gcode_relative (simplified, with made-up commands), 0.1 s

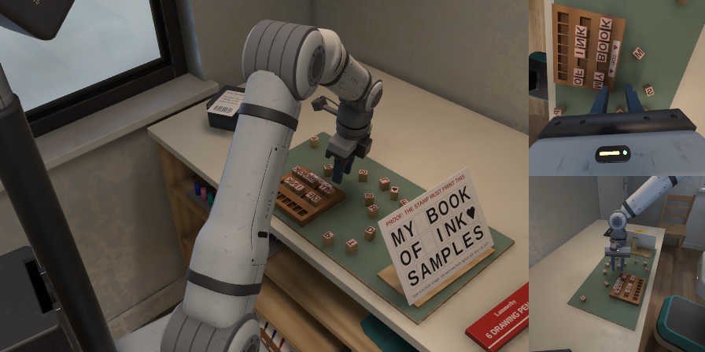R 530 330 72, -7 16 -98, 91 41 0, 30. Camera -80 -481 876, 36 70 -62, 86 -51 -8

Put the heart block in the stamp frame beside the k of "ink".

G91 G1 X20.7 Y-17.9 Z-1.6 A-2.1 B-1.2 C3.8 S29.9
